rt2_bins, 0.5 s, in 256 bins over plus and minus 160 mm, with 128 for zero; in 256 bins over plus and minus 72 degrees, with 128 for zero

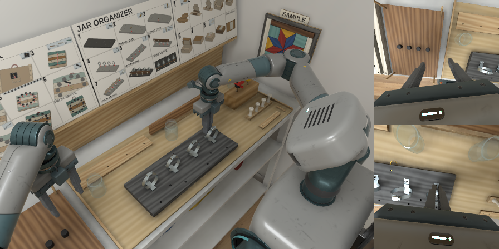R 549 -231 79, 0 0 -100, 0 -100 0, 8. L 564 356 185, 0 0 -100, 26 -97 0, 77. Base. Camera 12 413 887, 52 -51 -68, -70 -71 0

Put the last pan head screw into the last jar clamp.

0 128 127 127 128 128 128 255 128 128 128 128 128 128 102 128 128 128
